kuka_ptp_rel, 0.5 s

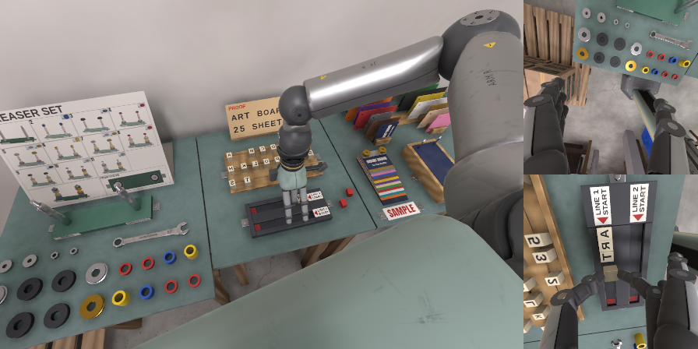R joints 93 47 -118 118 -68 -5 -13, 405 -235 888, -8 1 -100, -98 16 8, 17, tips 0 -18 145, 23 86 142, 0 17 146, -23 80 144. L joints 11 129 -5 127 -71 35 -143, 347 444 1177, 0 0 -100, 0 -100 0, 126, tips 0 76 145, 23 -74 147, 0 -74 147, -23 -74 147. Torso joints 799. Base. Head -23 56. Camera 119 -27 1513, 51 -22 -83, -39 -92 0

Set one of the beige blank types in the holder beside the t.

R: PTP_REL {A1 -2.36, A2 -0.95, A3 -0.68, A4 -2.39, A5 1.75, A6 -1.46, A7 -2.49}
R: GRIP(1.7)
